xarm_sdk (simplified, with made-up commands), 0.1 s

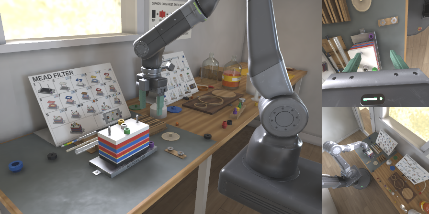R 468 98 191, 0 0 -100, -100 9 0, 77. Base. Camera -87 732 522, 58 -73 -36, -77 -63 3
arm.set_servo_cartesian([468.0, 97.9, 191.4, 179.9, 0.3, -95.4])
arm.set_gripper_position(592)
base.move(0.0, 0.0, 0.0)

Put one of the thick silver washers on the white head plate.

arm.set_servo_cartesian([440.9, 57.4, 155.0, 179.9, 0.3, -99.3])
arm.set_gripper_position(362)
base.move(0.1, 0.3, 0.0)
